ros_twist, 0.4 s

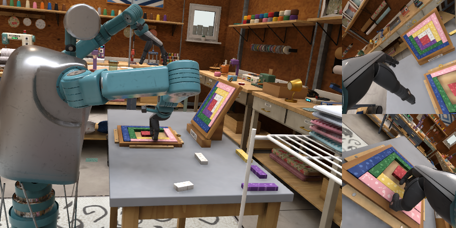R 444 -68 17, -5 2 -100, 28 96 1, 19, tips 17 23 107, 17 69 108, 7 44 67. L 510 114 312, 0 0 -100, -100 0 0, 96, tips 15 12 123, 21 -106 124, 4 -106 125. Base. Camera -106 -1160 411, 48 85 -23, 87 -48 8

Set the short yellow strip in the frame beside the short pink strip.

right_twist: {linear: {x: 0.002, y: -0.002, z: 0.029}, angular: {x: 0.00, y: 0.00, z: 0.00}}
right_gripper: {position: 0.020}
right_thumb: {thumb_x: 0.000, thumb_y: 0.000, thumb_z: 0.000}
right_index: {index_x: 0.000, index_y: 0.000, index_z: 0.000}
right_middle: {middle_x: 0.000, middle_y: -0.001, middle_z: 0.011}
left_twist: {linear: {x: 0.000, y: 0.000, z: 0.000}, angular: {x: 0.00, y: 0.00, z: 0.00}}
left_gripper: {position: 0.096}
left_thumb: {thumb_x: 0.000, thumb_y: 0.000, thumb_z: 0.000}
left_index: {index_x: 0.000, index_y: 0.000, index_z: 0.000}
left_middle: {middle_x: 0.000, middle_y: 0.000, middle_z: 0.000}
cmd_vel: {linear: {x: 0.000, y: 0.000}, angular: {z: 0.000}}
